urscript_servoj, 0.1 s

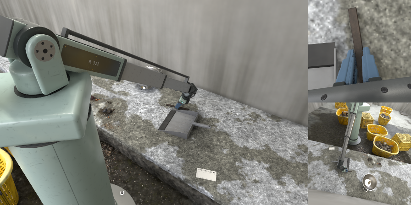R joints 46 55 330 333 32 -63 55, 770 -608 19, 29 37 -88, 87 -49 8, 15. Camera -584 -273 1119, 79 -9 -61, -13 -99 -2
servoj([0.8092, 0.9579, 0.330, 0.333, 0.5517, -1.1021, 0.9657])
rq_move(214)

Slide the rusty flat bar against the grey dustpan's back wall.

servoj([0.7773, 0.9621, 0.329, 0.332, 0.5142, -1.1669, 0.8733])
rq_move(255)
